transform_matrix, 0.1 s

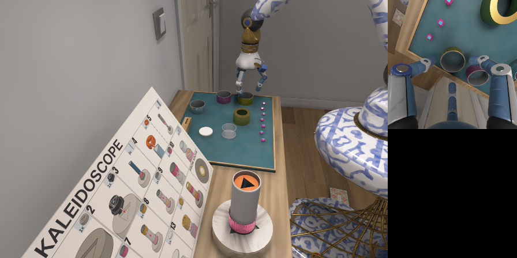R 517 -9 891, 1 0 -100, 88 48 1, 73, tips 0 -45 147, 39 22 146, -38 22 146. Base. Camera 158 806 1364, 49 -63 -61, -81 -58 -5
matrix: -0.477 0.879 0.006 0.517 0.879 0.477 0.002 -0.009 -0.001 0.006 -1.000 0.891; gripper: 0.073; thumb: 0.000 -0.045 0.147; index: 0.039 0.022 0.146; middle: -0.038 0.022 0.146
base: 0.000 0.000 0.000

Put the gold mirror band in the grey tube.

matrix: -0.477 0.879 0.006 0.516 0.879 0.477 0.002 -0.008 -0.001 0.006 -1.000 0.888; thumb: 0.000 -0.045 0.146; index: 0.039 0.023 0.146; middle: -0.039 0.022 0.146
